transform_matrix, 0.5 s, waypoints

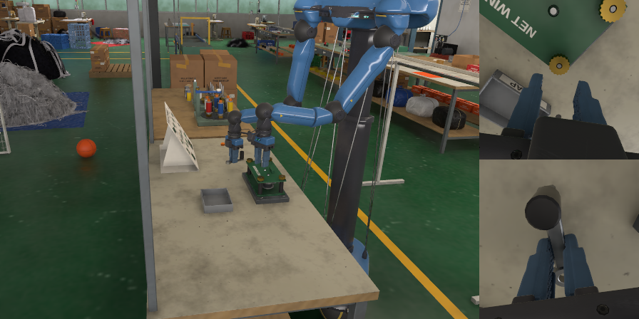R 418 -342 856, 1 -1 -100, 11 99 -1, 15. L 547 -18 978, 0 0 -100, 1 100 0, 36. Base. Camera 1689 1078 1621, -63 -68 -37, -74 67 3
right matrix: -0.994 0.111 0.008 0.418 0.111 0.994 -0.007 -0.342 -0.009 -0.006 -1.000 0.856; gripper: 0.015
left matrix: -1.000 0.012 0.002 0.547 0.012 1.000 -0.005 -0.018 -0.002 -0.005 -1.000 0.978; gripper: 0.036
base: 0.000 0.000 0.000

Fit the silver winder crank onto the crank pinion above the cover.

right matrix: -0.892 -0.452 0.005 0.413 -0.452 0.892 -0.004 -0.247 -0.003 -0.005 -1.000 0.937; gripper: 0.000
left matrix: -1.000 0.011 0.003 0.546 0.011 1.000 -0.005 -0.018 -0.003 -0.005 -1.000 0.978
